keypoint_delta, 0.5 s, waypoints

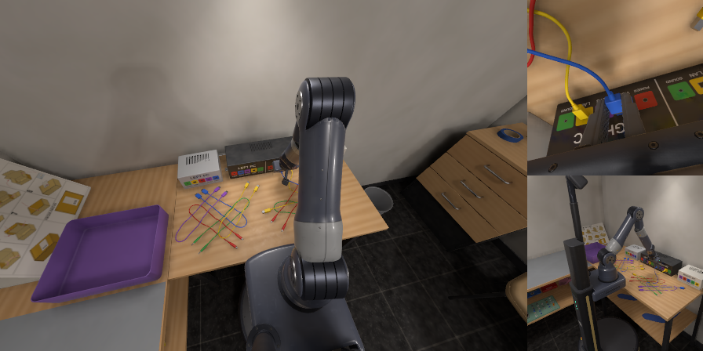R 89 692 565, -9 89 45, -98 0 -20, 19. Base. Head -12 53. Camera 770, 0 80 61, 100 0 0

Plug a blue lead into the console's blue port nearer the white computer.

R491514507481500496517499504 B500500500
